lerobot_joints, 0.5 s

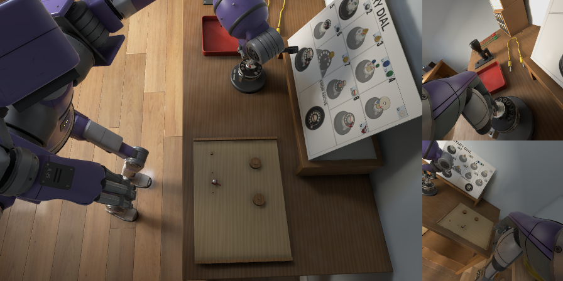R joints -22 114 116 134 114 -101 60, 309 -183 1202, 0 0 -100, 97 25 0, 96, tips 15 -12 123, 21 106 124, 4 106 125, -13 107 122. L joints 146 49 -127 93 90 -106 156, 484 374 952, 1 1 -100, 49 -87 0, 0, tips 21 -44 80, 18 -44 123, 6 -44 75, -10 -40 67. Torso joints 382. Base. Camera 531 -255 1732, -10 39 -92, 95 30 2
{"right_j1.pos": -22.0, "right_j2.pos": 113.5, "right_j3.pos": 116.0, "right_j4.pos": 133.7, "right_j5.pos": 113.7, "right_j6.pos": -100.8, "right_j7.pos": 60.1, "right_grip.pos": 100, "right_thumb_x.pos": 15.0, "right_thumb_y.pos": -12.0, "right_thumb_z.pos": 123.1, "right_index_x.pos": 21.1, "right_index_y.pos": 105.6, "right_index_z.pos": 124.2, "right_middle_x.pos": 4.0, "right_middle_y.pos": 106.3, "right_middle_z.pos": 125.3, "right_ring_x.pos": -12.5, "right_ring_y.pos": 106.7, "right_ring_z.pos": 121.6, "left_j1.pos": 145.6, "left_j2.pos": 49.5, "left_j3.pos": -127.3, "left_j4.pos": 93.3, "left_j5.pos": 90.3, "left_j6.pos": -106.3, "left_j7.pos": 155.8, "left_grip.pos": 0, "left_thumb_x.pos": 20.8, "left_thumb_y.pos": -43.5, "left_thumb_z.pos": 80.4, "left_index_x.pos": 17.9, "left_index_y.pos": -43.7, "left_index_z.pos": 123.0, "left_middle_x.pos": 5.9, "left_middle_y.pos": -43.6, "left_middle_z.pos": 74.8, "left_ring_x.pos": -10.0, "left_ring_y.pos": -40.2, "left_ring_z.pos": 66.5, "t1.pos": 382.1, "forward.pos": 0.0, "left.pos": 0.0, "turn_left.pos": 0.0}

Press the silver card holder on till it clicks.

{"right_j1.pos": -21.8, "right_j2.pos": 113.6, "right_j3.pos": 116.1, "right_j4.pos": 133.6, "right_j5.pos": 113.8, "right_j6.pos": -101.0, "right_j7.pos": 60.1, "right_grip.pos": 100, "right_thumb_x.pos": 14.9, "right_thumb_y.pos": -12.0, "right_thumb_z.pos": 123.1, "right_index_x.pos": 21.1, "right_index_y.pos": 105.6, "right_index_z.pos": 124.2, "right_middle_x.pos": 3.9, "right_middle_y.pos": 106.3, "right_middle_z.pos": 125.3, "right_ring_x.pos": -12.6, "right_ring_y.pos": 106.7, "right_ring_z.pos": 121.6, "left_j1.pos": 145.5, "left_j2.pos": 49.6, "left_j3.pos": -127.0, "left_j4.pos": 93.4, "left_j5.pos": 89.9, "left_j6.pos": -106.4, "left_j7.pos": 156.1, "left_grip.pos": 0, "left_thumb_x.pos": 20.9, "left_thumb_y.pos": -44.5, "left_thumb_z.pos": 80.2, "left_index_x.pos": 17.0, "left_index_y.pos": -49.3, "left_index_z.pos": 124.9, "left_middle_x.pos": 5.8, "left_middle_y.pos": -43.5, "left_middle_z.pos": 74.7, "left_ring_x.pos": -10.3, "left_ring_y.pos": -39.5, "left_ring_z.pos": 67.3, "t1.pos": 381.5, "forward.pos": -0.1, "left.pos": 0.1, "turn_left.pos": 0.0}
